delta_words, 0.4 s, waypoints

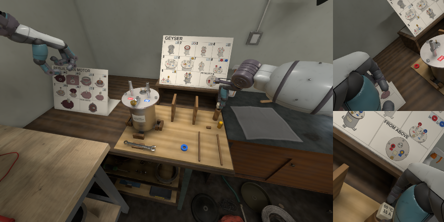R 309 422 583, 0 100 0, 19 0 98, 23, tips 22 28 153, 23 88 155, 9 54 93. L -410 205 488, 0 100 0, -38 0 -92, 11, tips 24 -36 134, 26 -80 136, 9 -54 93. Base. Head 11 40. Camera 576, 0 64 77, 100 0 0

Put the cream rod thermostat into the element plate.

R right 1 down 8 near 1 tipaway 0 close 1t500500500i499500500m500500500 L right 1 near 1 close 1t500500500i501500500m500500500 B500500500
